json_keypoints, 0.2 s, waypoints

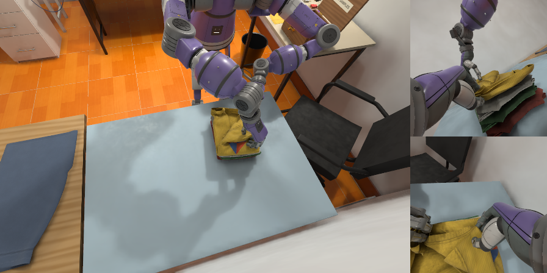R 614 36 109, -22 -19 -96, 64 71 -29, 23, tips 16 31 123, 21 68 124, 4 71 125, -13 69 122. L 491 68 81, 61 -30 -74, -71 20 -67, 3, tips 16 -39 124, 21 -57 126, 4 -57 125, -13 -51 122. Base. Camera 949 -199 758, -47 9 -88, 13 99 4
{"right": {"points": [641.3, 58.9, 223.9, 600.4, 20.7, 115.5, 628.3, 51.4, 102.9], "thumb": [15.9, 31.3, 122.6], "index": [21.1, 68.3, 124.3], "middle": [3.9, 71.0, 124.5], "ring": [-13.0, 68.7, 122.0]}, "left": {"points": [418.0, 104.5, 169.4, 482.8, 70.8, 73.5, 499.1, 66.2, 88.9], "thumb": [15.7, -39.4, 123.9], "index": [20.9, -57.3, 125.6], "middle": [4.0, -57.2, 124.9], "ring": [-12.5, -50.7, 121.7]}, "base": [0.0, 0.0, 0.000]}

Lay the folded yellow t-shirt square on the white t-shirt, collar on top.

{"right": {"points": [640.9, 57.3, 222.3, 600.7, 20.3, 113.9, 624.2, 46.1, 102.6], "thumb": [15.9, 34.5, 122.1], "index": [21.1, 64.3, 124.3], "middle": [3.9, 67.0, 124.5], "ring": [-13.0, 66.0, 122.0]}, "left": {"points": [418.4, 104.6, 169.1, 484.1, 70.6, 74.1, 498.4, 66.6, 87.5], "thumb": [15.7, -44.3, 123.0], "index": [20.6, -52.5, 123.4], "middle": [4.1, -55.2, 124.1], "ring": [-12.5, -50.6, 121.7]}, "base": [0.1, -0.2, 0.000]}
